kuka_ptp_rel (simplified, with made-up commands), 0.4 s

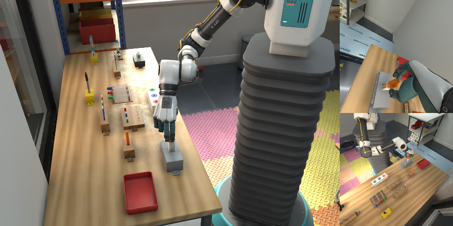R joints -11 40 121 36 -64 5, 415 -363 126, 1 1 -100, 97 26 1, 33, tips 15 22 124, 24 71 125, 7 71 125, -10 40 65, -22 39 59. Torso joints 447. Base. Camera 1201 -44 804, -76 -31 -57, -37 93 -1

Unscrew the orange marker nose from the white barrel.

PTP_REL {A1 6.94, A2 -25.42, A3 -3.26, A4 -41.72, A5 -15.96, A6 27.10}
GRIP(33.0)
SET_ring({ring_x 0.0, ring_y 0.0, ring_z 1.0})
